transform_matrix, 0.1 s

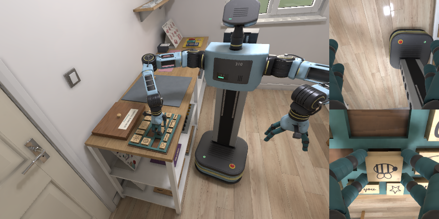R 457 -313 44, 0 1 -100, -99 -14 0, 41, tips 19 -28 131, 19 29 131, -19 29 131, -19 -29 131. L 431 286 181, 0 0 -100, 0 -100 0, 112, tips 19 66 131, 19 -66 131, -19 -66 131, -19 66 131. Base. Camera 1023 110 777, -65 -42 -64, -45 88 -12
right matrix: 0.135 -0.991 -0.001 0.457 -0.991 -0.135 0.005 -0.313 -0.005 0.000 -1.000 0.044; gripper: 0.041; thumb: 0.019 -0.028 0.131; index: 0.019 0.029 0.131; middle: -0.019 0.029 0.131; ring: -0.019 -0.029 0.131
left matrix: 1.000 0.000 -0.002 0.431 0.000 -1.000 -0.001 0.286 -0.002 0.001 -1.000 0.181; gripper: 0.112; thumb: 0.019 0.066 0.131; index: 0.019 -0.066 0.131; middle: -0.019 -0.066 0.131; ring: -0.019 0.066 0.131
base: 0.000 0.000 0.000

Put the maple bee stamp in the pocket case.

right matrix: 0.135 -0.991 0.000 0.457 -0.991 -0.135 0.005 -0.313 -0.005 0.000 -1.000 0.034; gripper: 0.026; thumb: 0.019 -0.019 0.129; index: 0.019 0.014 0.128; middle: -0.019 0.014 0.127; ring: -0.019 -0.014 0.127
left matrix: 1.000 0.001 -0.002 0.431 0.000 -1.000 -0.002 0.286 -0.002 0.002 -1.000 0.181
